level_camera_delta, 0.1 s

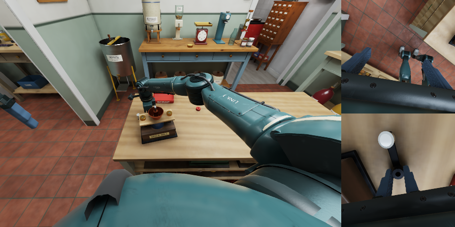R -131 509 489, 0 100 0, -23 0 97, 23. L -421 232 167, 0 100 0, 92 0 39, 110. Base. Head -23 46. Camera 532, 0 72 70, 100 0 0

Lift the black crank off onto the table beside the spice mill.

R500503500500500501490 L500500500 E500500
